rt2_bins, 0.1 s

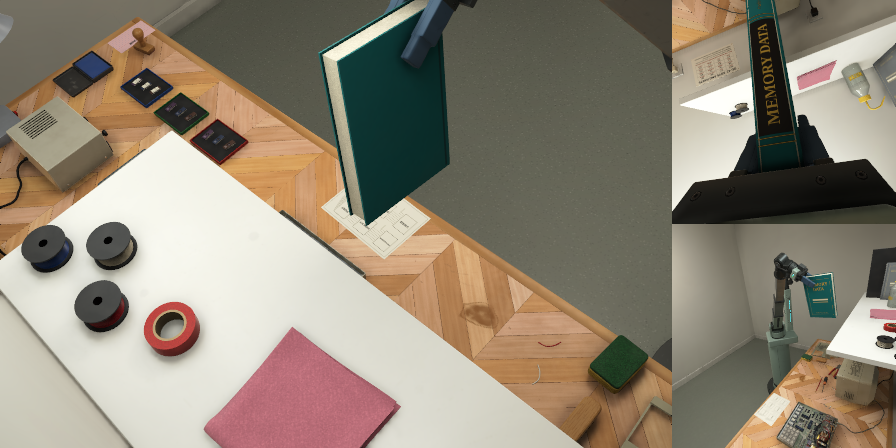R 881 111 759, 55 64 -54, -68 72 17, 36. Camera 891 733 1297, 10 -58 -81, -99 1 -13

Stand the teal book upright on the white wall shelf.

0 138 141 138 122 124 129 254
